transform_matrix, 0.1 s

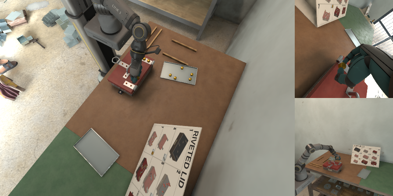R 462 -289 108, 1 -1 -100, 14 -99 2, 6, tips 15 25 91, 15 50 92, 6 37 59. Base. Camera 677 -536 702, -19 29 -94, 86 52 -1
matrix: 0.990 0.137 0.008 0.462 0.137 -0.990 -0.015 -0.289 0.005 0.015 -1.000 0.108; gripper: 0.006; thumb: 0.015 0.025 0.091; index: 0.015 0.050 0.092; middle: 0.006 0.037 0.059
base: 0.000 0.000 0.000

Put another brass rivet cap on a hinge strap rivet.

matrix: 0.996 0.090 0.002 0.444 0.090 -0.996 -0.018 -0.327 0.000 0.018 -1.000 0.096; gripper: 0.005; thumb: 0.015 0.026 0.090; index: 0.015 0.049 0.091
